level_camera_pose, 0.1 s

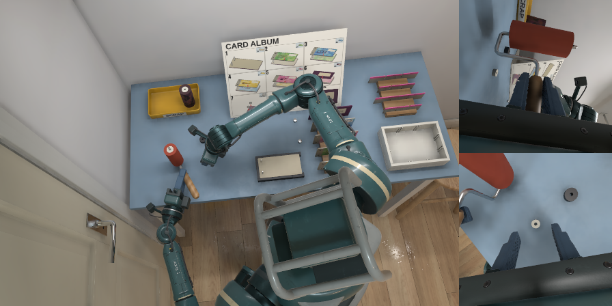R -170 1248 496, -30 95 10, 30 -1 95, 50. L -248 1225 422, 22 2 97, -1 -100 3, 21. Base. Camera 2119, -7 93 37, 100 7 0
R458812374470595510530499595050 L438806355522502597499400503021 B500500500

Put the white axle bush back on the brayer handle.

R458816374471595510530500595050 L438806355522502597500400502000
